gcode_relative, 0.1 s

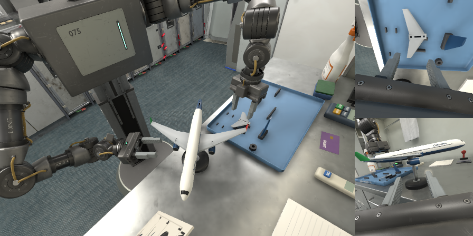R 436 -21 65, 71 68 18, 69 -72 3, 50. L 522 303 92, 5 -17 -98, 100 5 4, 58. Base. Camera 807 -120 574, -61 33 -72, 57 81 -11

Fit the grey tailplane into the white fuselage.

T2 G91 G1 X0.6 Y5.4 Z-4.4 A-0.1 B0.4 C3.0 S57.7
